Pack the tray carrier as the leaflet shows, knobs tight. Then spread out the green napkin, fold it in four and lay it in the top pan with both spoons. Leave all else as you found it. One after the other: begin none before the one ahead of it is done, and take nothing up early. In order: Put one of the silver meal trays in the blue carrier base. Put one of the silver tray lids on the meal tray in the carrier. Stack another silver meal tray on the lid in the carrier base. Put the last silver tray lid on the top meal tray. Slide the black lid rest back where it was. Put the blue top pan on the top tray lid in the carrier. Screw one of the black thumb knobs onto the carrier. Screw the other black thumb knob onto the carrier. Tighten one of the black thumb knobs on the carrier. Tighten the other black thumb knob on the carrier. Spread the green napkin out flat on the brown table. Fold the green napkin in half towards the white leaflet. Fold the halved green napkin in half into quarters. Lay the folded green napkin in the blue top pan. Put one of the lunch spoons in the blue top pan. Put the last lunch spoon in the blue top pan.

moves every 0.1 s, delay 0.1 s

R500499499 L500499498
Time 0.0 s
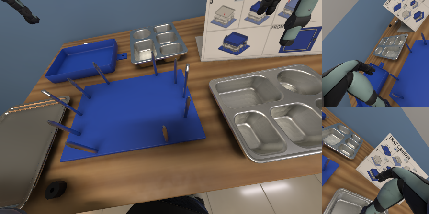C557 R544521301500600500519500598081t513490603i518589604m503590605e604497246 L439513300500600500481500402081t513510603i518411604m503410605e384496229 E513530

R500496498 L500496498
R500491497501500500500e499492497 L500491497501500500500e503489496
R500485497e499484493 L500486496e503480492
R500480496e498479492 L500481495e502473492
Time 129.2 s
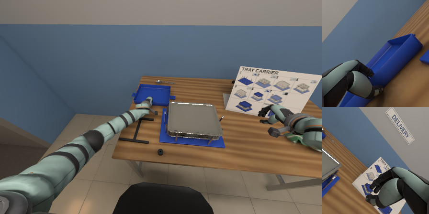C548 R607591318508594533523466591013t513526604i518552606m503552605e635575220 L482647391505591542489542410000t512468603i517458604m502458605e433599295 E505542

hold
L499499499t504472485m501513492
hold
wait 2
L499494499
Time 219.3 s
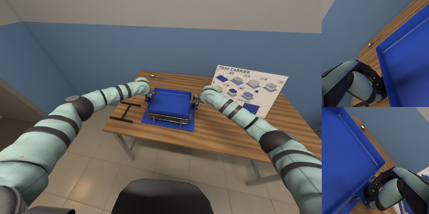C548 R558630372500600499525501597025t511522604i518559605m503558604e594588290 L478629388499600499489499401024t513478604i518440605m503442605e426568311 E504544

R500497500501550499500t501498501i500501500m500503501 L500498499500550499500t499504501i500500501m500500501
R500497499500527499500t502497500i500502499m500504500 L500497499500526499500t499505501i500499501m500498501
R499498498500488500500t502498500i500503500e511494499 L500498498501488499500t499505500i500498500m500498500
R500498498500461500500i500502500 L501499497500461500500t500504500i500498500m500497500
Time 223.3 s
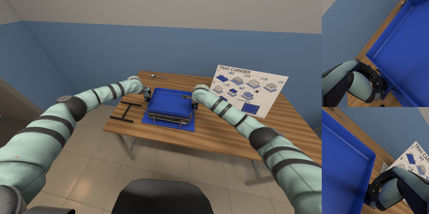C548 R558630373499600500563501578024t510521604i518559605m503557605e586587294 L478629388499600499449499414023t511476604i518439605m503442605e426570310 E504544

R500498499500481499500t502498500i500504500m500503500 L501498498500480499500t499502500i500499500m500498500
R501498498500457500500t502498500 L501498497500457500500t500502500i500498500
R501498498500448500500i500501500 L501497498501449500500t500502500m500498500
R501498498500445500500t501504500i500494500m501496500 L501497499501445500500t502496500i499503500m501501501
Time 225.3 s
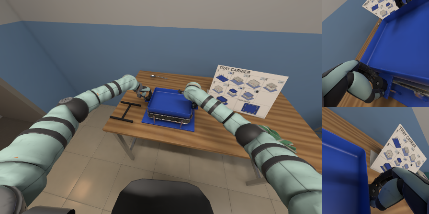C548 R558630372500600500578500563024t512521604i518559606m503557605e582587295 L478629389500600500431500427023t510476604i518440605m503442604e426570310 E504544

Rt500499500i500501500m500501500 Li501499500m500499500
Rt500499500i500502500m500502500 Lt501501500i500498500m500498500
Rt500499500i500502500m500503500 Lt501501500i500497500m500498500
Rt501495500i500504500m501505500 Lt501503500i500496500m500496500
Ri500502500m501503500 Li501496500
Rt502495500 Li501496500m500499500
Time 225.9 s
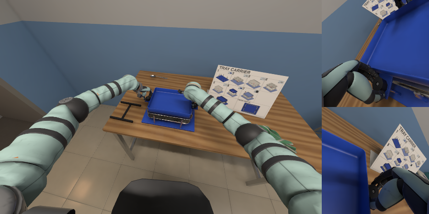C548 R558629373500600500578500563032t511518604i518563606m503562605e582587295 L478629388500600500431500427029t510480604i518437605m503438605e426570310 E504544

R500499498i500499500 Li501496500m500502500
R500499498500496500500 L501498498500495500500i501496500m500502500
R499499499500478500500t502497500 L501498498500478501500i501496500
R499499499500460500500t502498500 L501498498499461501500i501497500
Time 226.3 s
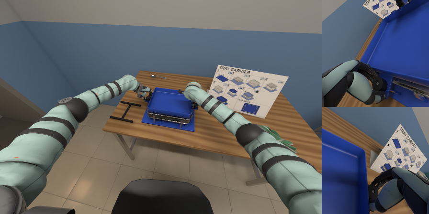C548 R558629373500600500573500568034t512516604i518562606m504562605e586587294 L478629388500600500438500422032t511481604i519434605m503439605e425569310 E504544

R501498498500451500500t501500500e541488487 L501498498500452500500t501503500i499501500e508498503
R502498498500447501500t500502500i500497499m500499500 L501497499501447500500t502500500
R501498498499445501500t499505500i500493499m500495500 L501498499501445500500t502496500i498507500m501499500
R500498499500448501500t499505500i500494500 L500498499500447500500t501496500i499511500
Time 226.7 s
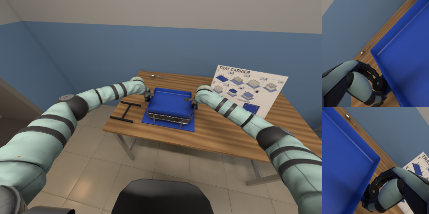C548 R558630373501600499507501600033t514515604i518561605m504562605e602582289 L478629389500600500507500400033t512482604i518434605m503439605e432569312 E504544

R500498500501483501500t499505500i500501500m500495500 L500498499500482500500i500505500
R500498499500526501500t500504500i500501500m500501500 L500498498500526501500t501501500i500499500
R497498498500548500500t500502500i500496500m500499500 L497499497500549500500t501490498i500505499m500503500
R497497499501554499500t501509498i500490498m500497499 L496499498500554499500t502481495i499512497m500506499
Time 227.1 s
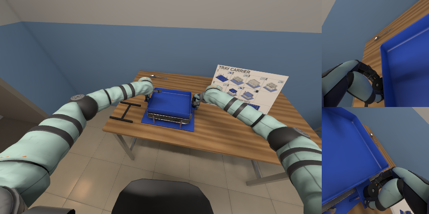C548 R558630372499600499504501600027t512520604i518561606m503558605e599583289 L478629388499600499509499400029t513480604i518439605m504438605e427569311 E504544

R498497499501553499500t501503499i500496499m500498499 L498499499500553499500t501486496i500510498m500505499
R499497499500551500500t501499500i500501500m500499500 L499498499500550500500t500498499i500504499m500501500
R499497499500527499500t502498500i500503500m500501500 L500498499501527499500t499505501i500499500m500498501
R499497499501488499500t502498500i500503500m500502500e510494499 L500498499500488499500t499507501i500499500e501493502
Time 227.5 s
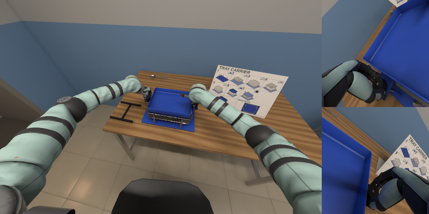C548 R558630373499600500567501574027t511519604i518560606m503557605e587586294 L478629388499600499444499417025t513477604i518439605m504440605e425570310 E504544

R500498498500461500500t501498500i500503500m500502500 L501498497499461500500t499506500i500498500m500498500e503494502
R502498497500450500500i500501500 L502497497500450500500t500504500
R502498498500445500500t500505500i499494500m500496500 L501498499501445500500t500495500m500505500
R500499499500444501500m500499500 L500498500501444500500t500495500m500505500
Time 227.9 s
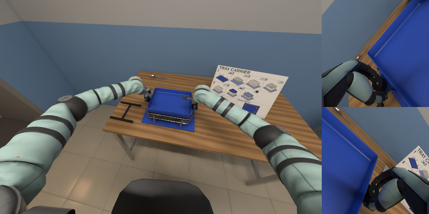C548 R558630372501600500520500598032t512517604i518563606m503560605e601582289 L478629388500600499494499400034t513484604i518437605m504438605e429569311 E504544

R499498500500458501500i500499500 L500498499501458500500t500495500m500499500
R500498500501500501500t500501500i500496499m500498499 L499499499500500500500t500496500m500497500
R499498499500538500500t501515496i500488497m500494498 L499499498500538500500t501491498i500506499m500504499
R497497498500553500500t503527490i499480494m500490497 L497499498500553500500t502479493i499514497m500510497
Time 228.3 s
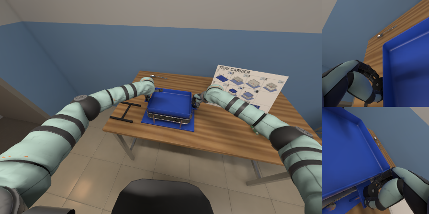C548 R558630372500600499492501600026t512520605i518560606m503558605e601581289 L478629388500600500522500402029t513479605i518437605m504439605e430570311 E504544

R497497499501555500500t505533485i499476491m501489496 L497499498499555500500t503469486i499521493m500514495
R499497500501553499500t506531486 L499498499500553499500t502470486
R499497499500548499500t507532486i498476491m501489496 L499498499500547499500t502470486i500521493m501514495
R499497499500529499500e471499512 L500497499501529499500
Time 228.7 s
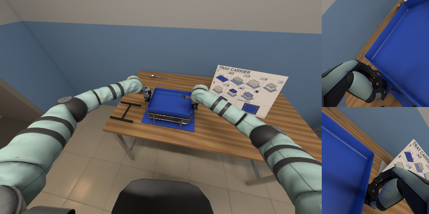C548 R558630372499600500566501575021t509523604i520557605m504556605e586586295 L478629388499600499445499416022t514476604i517440605m503442605e426571310 E504544

R499497499500510499500t509531487i497478492
Rt509528489i499480493m500490497 L501497498500502499500m501513496
Rt509526490i499481494m500491497
Rt509524491i499483494m500492497
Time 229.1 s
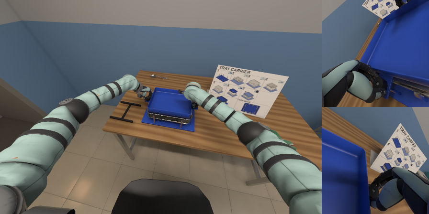C548 R558630372500600500578500563022t510522604i518558605m503556605e583585295 L478629388500600500432500427022t514476604i519440605m503442605e426572309 E504544

Rt506518495i499487497m501494498 Lt501477491i498516496m500510497
Rt502506499i500495499m500498499 Lt500492498i499505499m500504499
Rt499500500i501500500m500501500 Lt500501500i500499500m500499500
Rt499499500i500501500m500501500 L500498499i501499500
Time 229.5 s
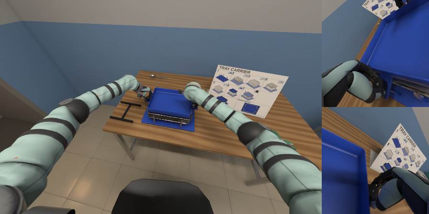C548 R558630372500600500578500563025t510521604i519559606m503557605e583585296 L478629388500600500432500427025t514478604i518439605m503441606e426572309 E504544

Rt500499500i500502500m500502500 Lt500501500i501498500m500498500
Rt500498500i500502500m500502500 Lt500501500i501497500m500498500
Rt501494500i500504500m500505500 Lt500502500i500496500m500497500
Rt502496500m501504500 Lm500498500
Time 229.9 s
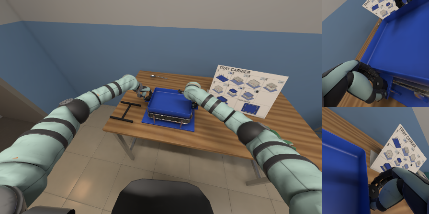C548 R558629372500600500578500563030t509518604i519562606m503560605e583585296 L478629389500600500432500427029t514479604i519437605m503438606e427572309 E504544

Rt502498500i499500500m501502500 L501498498i500497500
Rt503499500i499499499 Li501497500
R500498499500497500500t504499500 L501498498500497500500
R500498499500480500500 L501498498500480501500
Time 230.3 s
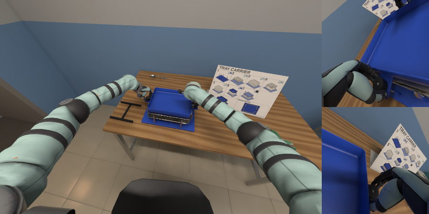C548 R558629373500600500577500564033t511517604i518562605m504562605e584585296 L478629388500600500433500426031t514480604i519436605m503437606e426572309 E504544

R501499499500462500500t504499500 L501498498500462501500
R502499498500452500500t501499500 L501498498500452500500t500503500i499500500
R501498498500447501500t499501500m500498500 L501498498500447500500t498500500i498501500m500502499
R501498499500445501500t499505500i500496500m500495500 L501498499501445500500t499496500i498507500m500506499e532498507
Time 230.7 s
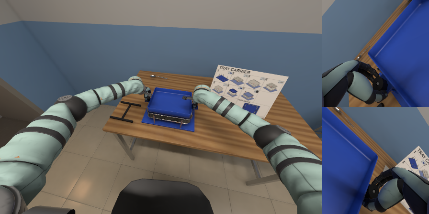C548 R558630373501600499520501598033t514516604i518562605m504562605e599582290 L478629388500600499494499400033t514482604i518434605m503438606e428569311 E504544

R501498499500446501500m500495500 L500498500501446500500t499496500i499510500
R501498499501478501500t499504500i500496500m500495500 L500498499500478500500t500497500i500504500m500505500
R499498499501523501500t499500500i500499500m500499499 L499499498500522501500t501501500i500502500
R497498498500548500500t501510498i500494499m500497499 L498499498500547500500t502490498i500505499m500502499
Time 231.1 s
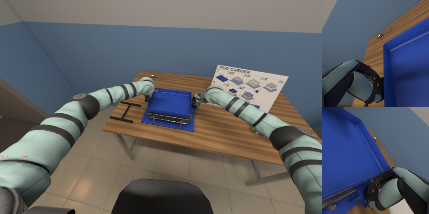C548 R557630372500600499493500600026t512520604i518560605m504557606e602580288 L478629388500600500521500402026t512480605i518440605m503442605e431568312 E504544

R497497499500554499500t502517495i499489497m500495498e469508515 L498499497499554499500t502482495i500510497m501505498
R499497499500553500500t502507498i500495499m500497499 L499498497499553499500t500493498i500505499m500502499
R500497499501551500500t502498500i500501500m500499500 L500498499500550500500t499503500i500501500m500500501
R501497499501531499500t503497500i500502500m500501500 L501497499501529499500t499505500i500499500m500499500
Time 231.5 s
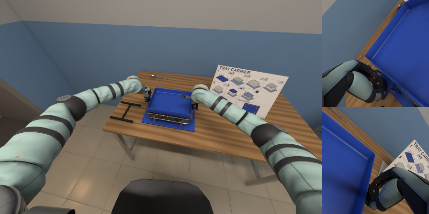C548 R558630372499600500565501576026t509520604i518559605m503558605e589584294 L478629388499600499445499416025t514478604i518439605m503443605e426569310 E504544

R501497498500493499500t503498500i499503500m500502500 L501498497501492499500t498504500i500498500m500497500
R500498498500463499500t501498500i500503500m500502500 L501499496500463501500t499504501m500497500
R501498498500450500500i500502500 L501497497500451501500e512500503
R502499498500446500500t501503500i500497500m500496499 L501497499500446500500t500497500m501504500
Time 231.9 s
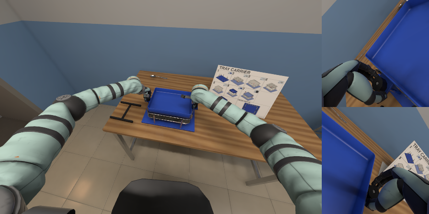C548 R558630373500600499532501595032t512518604i518563605m503560606e597583291 L478629388500600499481499402033t512483605i518437605m503439605e426568310 E504544

R501498499500445501500t501504500i500496500 L500498500501444500500t501494499i500503499m501502499
R500498500500455501500i500496500m500499499 L499499500501455501500t501485497i500509499m501505499
R499498499501495501500t500503501i500501500m500501500 L499498499501496501500t502478493i499515497m500508497
R498497498501535500500t500508499i500496499m500498500e489503506 L499498498500535501500t504469487i499520494m500511496
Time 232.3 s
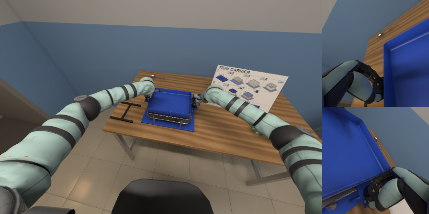C548 R558630372500600499482501598028t513519604i518561605m503559605e603579288 L478629388500600500531500405024t512478604i518441605m504442605e434570311 E504544

R497497499500552500500t501521494i499487497m500493498 L497498498500552500500
R498498500501555500500t503530487i499478493m501487495 L498498498500555500500t503469487i500522493m501512496
R500498500501552499500t505530486i499479493m501487495 L499498499500552500500i500522492
R501497499500548499500t509531486i499478492m501486495 L500498499500548500500
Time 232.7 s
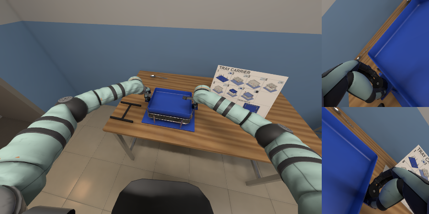C548 R558630373499600500557500582021t506524603i519557605m504557605e592583293 L478629388500600499455499411022t516476604i518440605m503443605e425570309 E504544

R501497498500532499500t512531486i498480493 L501498498501532499500
R501497498500513499500t514531486 Lt498471487m501510496
Rt516530487i496483494 L502498497500503500500t497471487i499521493
Rt516527489i497485495m499487496 Lt496470486i499522492
